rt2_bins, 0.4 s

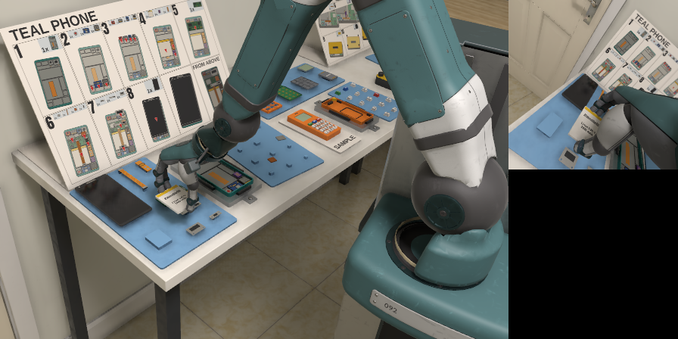R 26 -468 873, 8 -2 -100, -23 -97 0, 61, tips 15 9 124, 21 85 126, 4 85 125. Base. Camera 666 14 1507, -73 -37 -58, -49 87 7

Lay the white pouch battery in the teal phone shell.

0 128 128 128 128 128 128 132 128 128 128 128 128 128 128 128 128 45 129 124
